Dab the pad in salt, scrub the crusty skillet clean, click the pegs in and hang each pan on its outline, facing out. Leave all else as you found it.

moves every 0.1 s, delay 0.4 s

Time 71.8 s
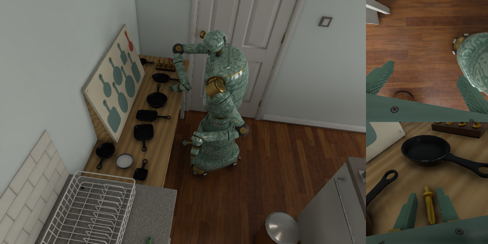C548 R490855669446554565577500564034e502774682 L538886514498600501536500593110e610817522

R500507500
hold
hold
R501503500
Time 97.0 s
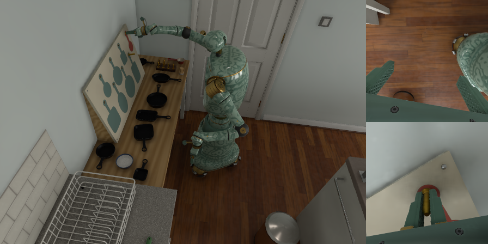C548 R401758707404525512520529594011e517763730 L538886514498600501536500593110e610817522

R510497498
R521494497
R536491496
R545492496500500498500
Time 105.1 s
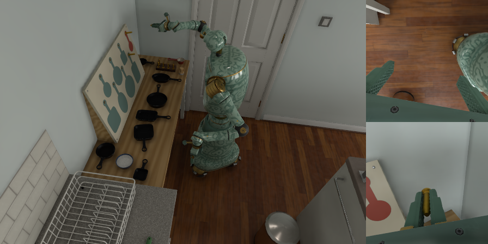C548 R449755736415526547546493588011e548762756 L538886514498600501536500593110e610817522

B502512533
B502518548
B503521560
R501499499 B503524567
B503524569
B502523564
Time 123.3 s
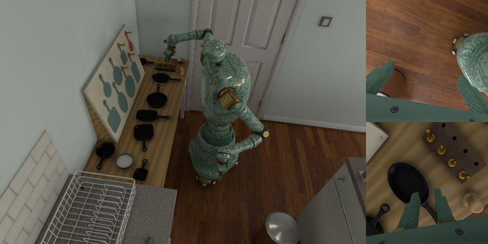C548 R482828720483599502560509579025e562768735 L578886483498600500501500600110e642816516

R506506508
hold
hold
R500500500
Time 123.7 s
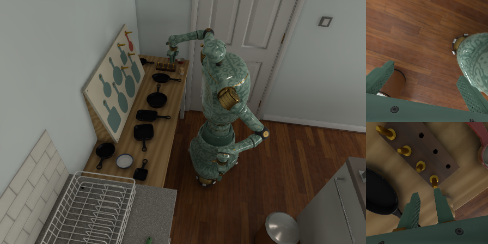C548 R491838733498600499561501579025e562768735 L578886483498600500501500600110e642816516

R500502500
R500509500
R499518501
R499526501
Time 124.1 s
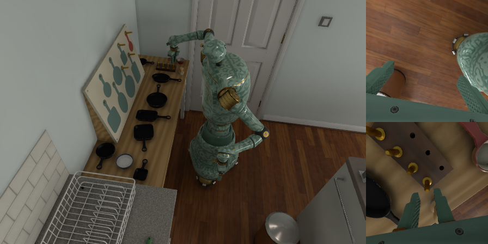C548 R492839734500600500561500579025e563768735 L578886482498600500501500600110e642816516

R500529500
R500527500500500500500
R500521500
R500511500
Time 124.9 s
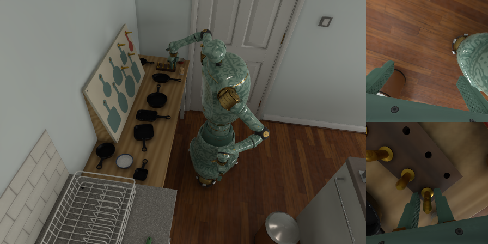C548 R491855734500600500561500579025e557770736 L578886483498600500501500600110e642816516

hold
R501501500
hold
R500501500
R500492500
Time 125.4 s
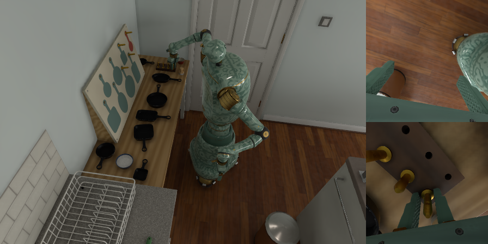C548 R491854734500600500561500579011e557770736 L578886482498600500501500600110e642816516

R499482498e507501500
R498470490500500501500e511499500
R495464480500500502500e510496500
R493460471500500503500e507495500
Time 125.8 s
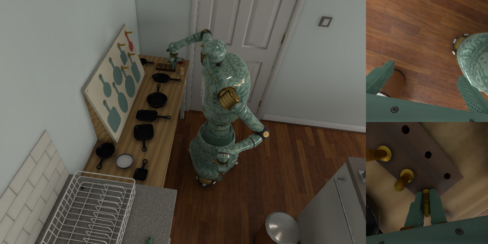C548 R491854734500600500561500579011e558769736 L578886483498600500501500600110e642816516

R490459467500500504500e502496500
R488458465501500505500e496496500
R486459463501500505500e492497501
R484461462500500506500
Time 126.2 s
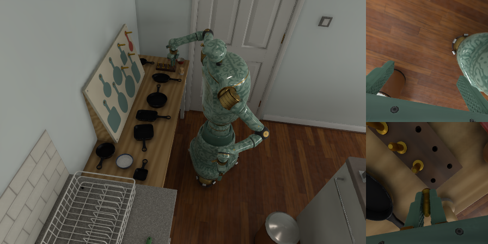C548 R490839727497600501561502579011e562768736 L578886483498600500501500600110e642816516

R483462462500500507500
R481463462500500507500
R479464462501500508500
R477466462501500508500
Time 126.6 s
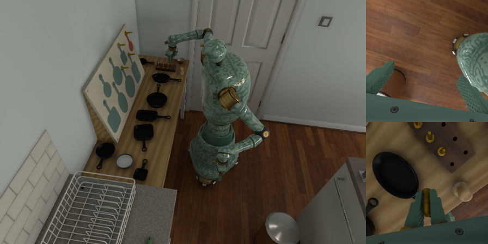C548 R484822712489599502561505579011e558767736 L578886482498600500501500600110e642816516

R476467461501500509500
R474468461501500510500
R473469461501500511500
R471470461501500511500
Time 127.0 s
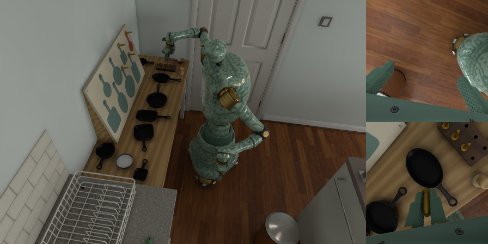C548 R475807696478597504560511579011e546766735 L578886483498600500501500600110e642816516

R469471461501500512500
R468473461501500513500
R467474461502500513500e458493475
R466474461502500514500
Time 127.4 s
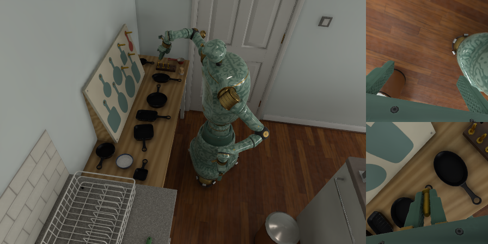C548 R464794679464593505558518580011e527767730 L578886483498600500501500600110e642816516

R465475461502500515500
R464476462502499515500
R464477462502499515500
R463477462502500516500
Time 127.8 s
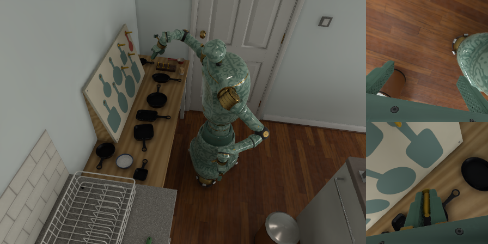C548 R450783663447584508554526580011e508764719 L578886482498600500501500600110e642817516

R462478463502500517500
R461478463502500518500
R461478464502500518500
R461478464503500518500
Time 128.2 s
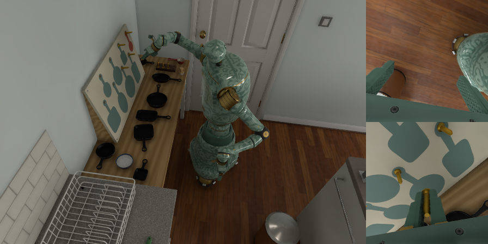C548 R434773646430571510547535581011e494762704 L578886482498600500501500600110e642816516

R461478464503499519500
R463479465503499519500
R466480469503499517500
R474484477502500514500
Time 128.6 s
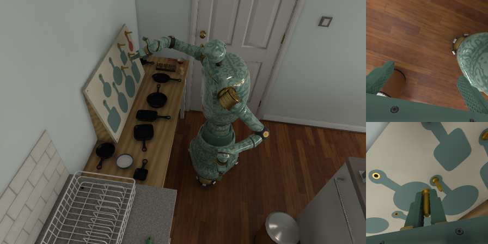C548 R417764630415552512538542582011e484764687 L578886482498600500501500600110e642816516

R482489485502500510500
R491495493
R497498499
hold
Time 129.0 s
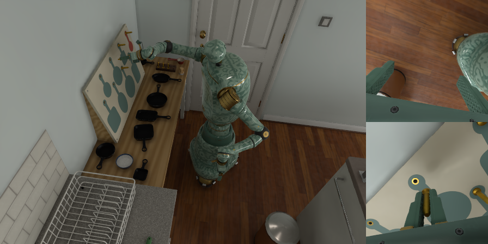C548 R403756617406530514527547584011e480764673 L578886482498600500501500600110e642816516

hold
R491503502
R483506503
R481506504
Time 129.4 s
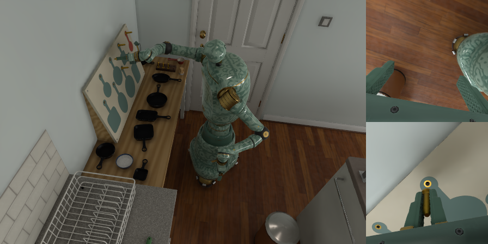C548 R401754615404526514525548584011e480763671 L578886482498600500501500600110e642816516

R484504503
R486503503
R486503502
R484504503
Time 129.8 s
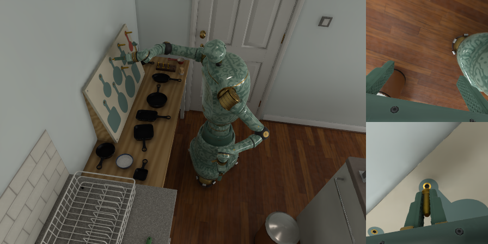C548 R395756616405526514525547584011e479764670 L578886482498600500501500600110e642816516

R482505504
R489503503
R495502502500500501500
R496501502
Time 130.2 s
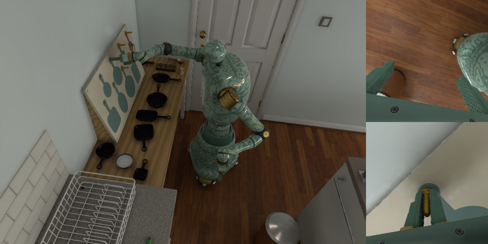C548 R390758617405526514525547584011e479764668 L578886482498600500501500600110e642816516

hold
hold
R499500501
R502499501
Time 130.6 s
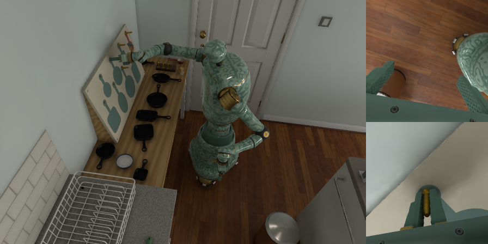C548 R389758617404526513525548584011e479764668 L578886482498600500501500600110e642817516

R503499501
hold
hold
R501499501500500500514
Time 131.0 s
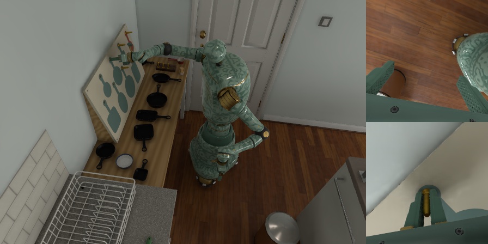C548 R389758617404526513525548584011e479764668 L578886482498600500501500600110e642817516

R500500501
hold
R501500500
R510497498
R522494498
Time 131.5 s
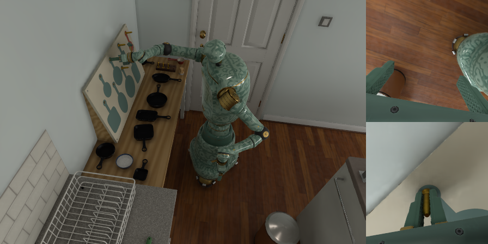C548 R389758617404525513524548585024e479764669 L578886482498600500501500600110e642816516

R536491497e502498511
R544492500500501499500e503498514
R540504516499501496500
R532519534499500492500
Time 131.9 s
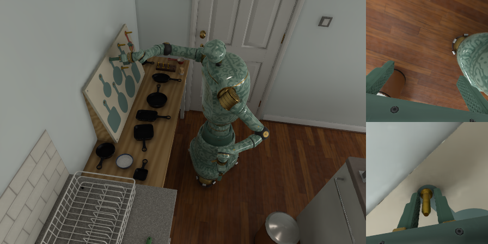C548 R392757617404526513524548584025e479764670 L578886482498600500501500600110e642816516

R526528544499500490500
R526529546499500489500
R527528545498501487500
R528528544498501486500
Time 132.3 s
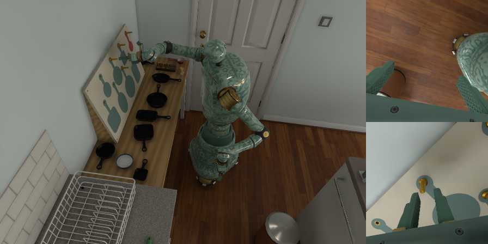C548 R408757620405529513526547584025e482766681 L578886482498600500501500600110e642816516

R529529545498500485500
R530529545498500484500
R531528544498501483500
R532527543498501483500
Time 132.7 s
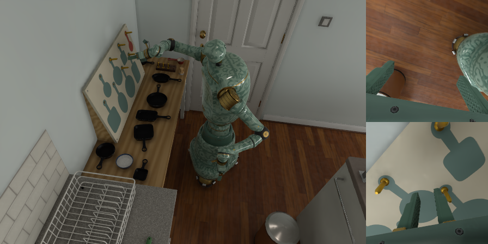C548 R419769639411544512533544583025e490770699 L578886482498600500501500600110e642816516

R533527543498500482500
R534528544497500481500
R534528544497500481500
R534528543498500481500
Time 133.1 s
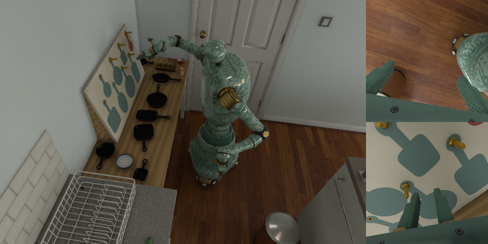C548 R432781657423563511543538582025e504771715 L578886483498600500501500600110e642816516

R533528542498500482500
R531529542498500483500
R530530542498501483500
R529530543498501483500
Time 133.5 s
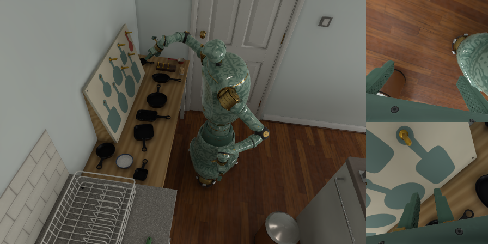C548 R446793675442581508551529581025e522769728 L578886483498600500501500600110e642816516

R528530543498500485500
R526531542498500486500
R524532542498500487500e523498504
R522533542499500488500
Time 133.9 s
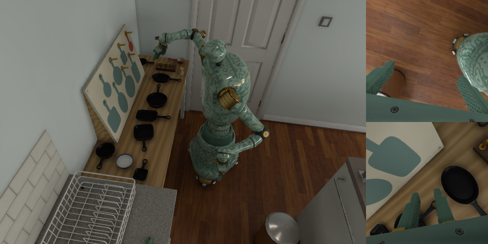C548 R459805693464593505558518580025e538766733 L578886483498600500501500600110e642816516

R521533543499500489500
R520533542499500490500
R517532540499500492500
R514531537500500494500
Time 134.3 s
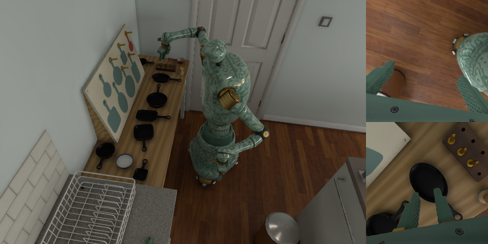C548 R470819711483598502560509580025e548765735 L578886482498600500501500600110e642816516

R511524529500500495500
R508516519500500497500
R504507509
R501502503
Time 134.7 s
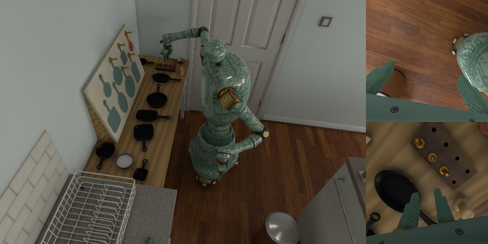C548 R477833729496600500561503579025e551764735 L578886483498600500501500600110e642816516

hold
hold
hold
hold
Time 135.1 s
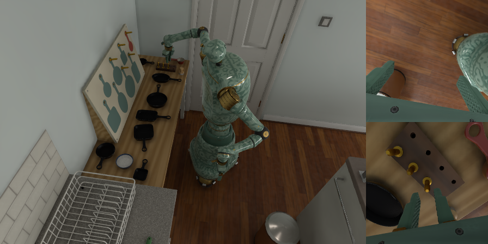C548 R480839736500600500561501579025e550764735 L578886483498600500501500600110e642816516

R500499499
hold
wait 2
R500509500
R500520500
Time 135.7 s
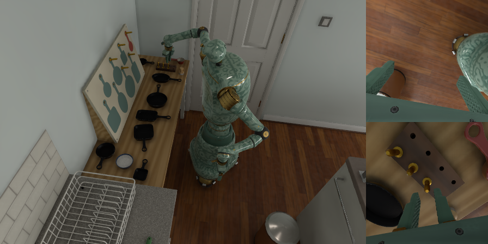C548 R480839735499600500561500579025e550764735 L578886483498600500501500600110e642816516

R500528500
R500529500
R500526500500500500500
R500521500
R500512500
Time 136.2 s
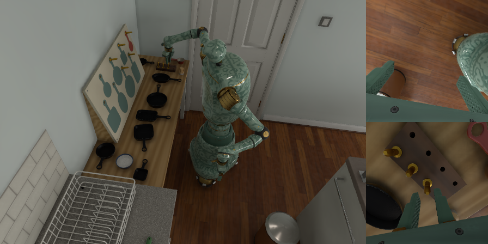C548 R480844735500600500561500579025e548765735 L578886483498600500501500600110e642816516

hold
hold
R501499500500500500475
hold
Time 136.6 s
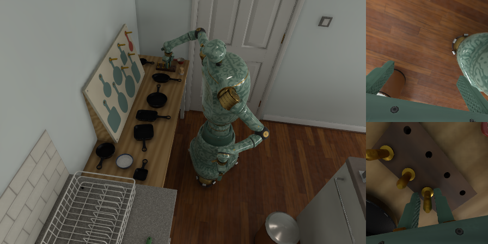C548 R480855735500600500561500579025e545767735 L578886483498600500501500600110e642816516

hold
hold
R499500500
R499492500
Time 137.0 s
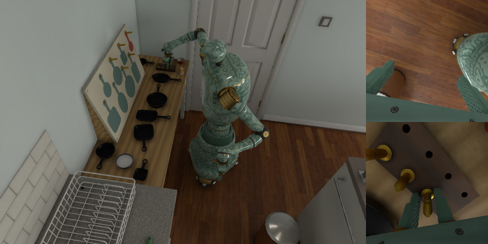C548 R480854735500600500561500579011e545767735 L578886482498600500501500600110e642816516

R498481497500500501500
R493474484501500504500e508498501
R486473470501500507500e507500501
R480475460501500510500
R477476454501500511500
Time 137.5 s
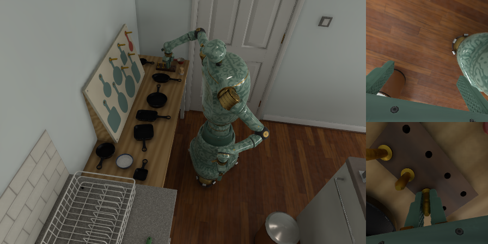C548 R480853735500600500561500579011e546766735 L578886483498600500501500600110e642816516

R477477452501500512500
R477477451501500513500
R477477451501500513500
R477478450502500513500
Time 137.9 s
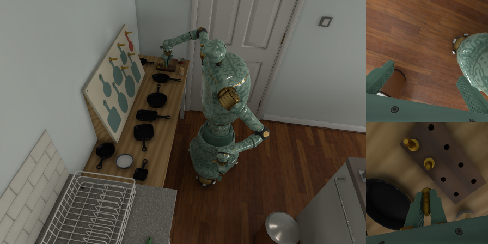C548 R474842722488599502561505579011e547766735 L578886483498600500501500600110e642816516

R477479451502500513500
R477479450501500513500
R477479450501500513500
R477479450501500513500
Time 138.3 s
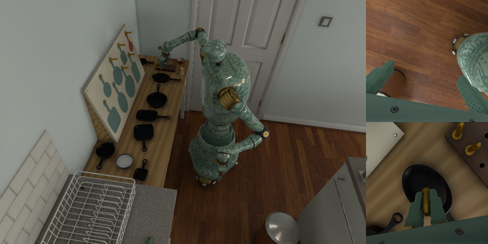C548 R464832702471596504559514580011e541767734 L578886483498600500501500600110e642816516

R478480450501500513500
R478481450501500513500e457508477
R477481450502500514500e455506472
R476480450502500514500
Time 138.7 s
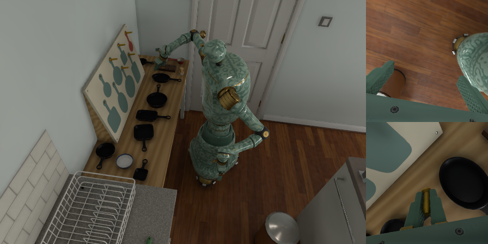C548 R454823680453588507555523580011e526771729 L578886483498600500501500600110e642816516

R477480449502500513500
R477480450502500513500
R476481450501499513500
R476481451501499513500
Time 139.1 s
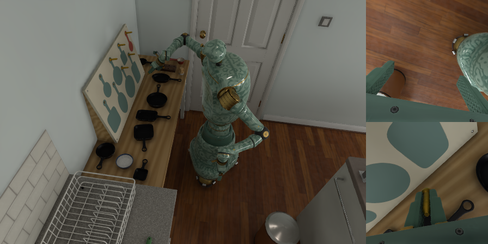C548 R444815659437577509550531581011e507775718 L578886483498600500501500600110e642816516

R476480451502500513500
R476480451502500513500
R475481452501500513500
R474480453501500513500
